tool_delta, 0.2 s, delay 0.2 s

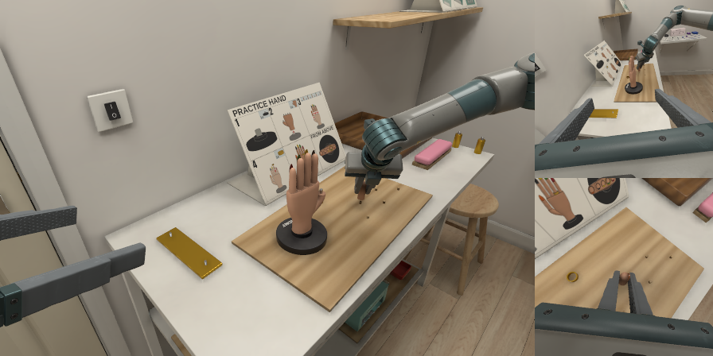R 259 492 761, 7 83 55, 99 0 -13, 19. L -210 244 289, 51 36 78, 84 0 -55, 128. Base. Camera 555, -1 51 86, 100 3 0

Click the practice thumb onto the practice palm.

R518492468518500472481 L500500500 B500500500
